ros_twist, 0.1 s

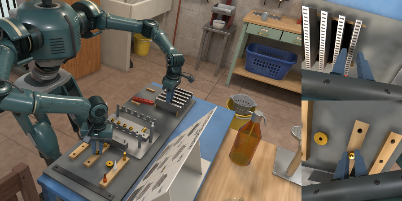R 449 -214 40, 0 0 -100, -86 -51 0, 13. L 545 220 87, 0 0 -100, 0 -100 0, 22. Base. Camera 901 -760 759, -35 75 -56, 87 48 10

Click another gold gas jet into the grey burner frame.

right_twist: {linear: {x: -0.001, y: 0.002, z: 0.048}, angular: {x: 0.00, y: 0.00, z: 0.00}}
right_gripper: {position: 0.000}
left_twist: {linear: {x: 0.000, y: 0.000, z: 0.000}, angular: {x: 0.00, y: 0.00, z: 0.00}}
left_gripper: {position: 0.022}
cmd_vel: {linear: {x: 0.000, y: 0.000}, angular: {z: 0.00}}
